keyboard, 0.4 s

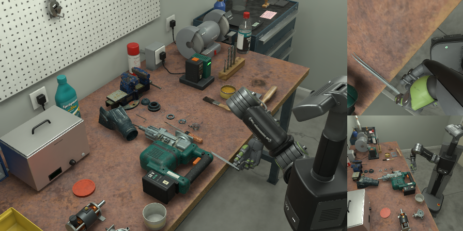R 235 1094 1119, -71 0 -70, 0 100 0, 22, tips 17 31 113, 25 69 114, 7 69 115, -12 46 64, -26 44 58. Camera 1095, -1 60 80, 100 2 0

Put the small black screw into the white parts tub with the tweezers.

> a9 s9 e1 x5 thumb 0 3 -1 index 0 -1 0 middle 0 -3 0 ring 0 0 -2 little 0 -1 -1
